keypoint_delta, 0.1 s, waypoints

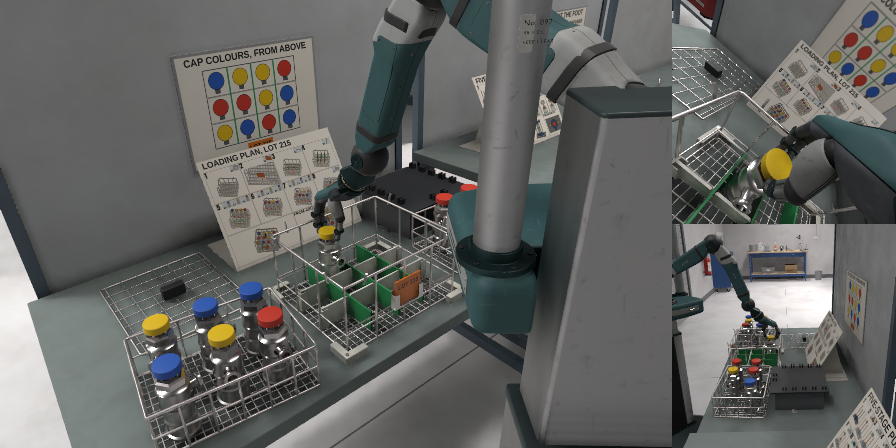R -47 542 999, -6 100 -2, -61 -2 79, 37, tips 15 20 124, 24 73 125, 6 71 125. Base. Camera 1443, -3 46 89, 100 6 0

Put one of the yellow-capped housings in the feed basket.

R499499502492500508510501484t501507499i499496499m500497499 B500500500
